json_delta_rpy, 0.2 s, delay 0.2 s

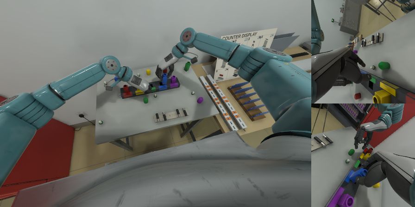R 538 -173 105, -1 1 -100, 0 100 1, 21, tips 16 27 124, 21 64 125, 5 63 126. L 481 -50 96, 34 -26 -90, 62 78 1, 17, tips 16 -24 125, 15 -70 126, 6 -43 71. Base. Camera 130 -17 552, 48 -12 -87, -25 -97 0

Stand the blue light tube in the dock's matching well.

{"right": {"position": {"x": 0.3, "y": 1.5, "z": -1.4}, "grip": 0.06}, "left": {"position": {"x": -37.2, "y": -22.1, "z": -14.4}, "rotation": {"roll": 6.5, "pitch": 13.8, "yaw": 11.1}, "grip": 0.17, "middle": {"middle_x": 0.2, "middle_y": -0.8, "middle_z": 1.7}}}
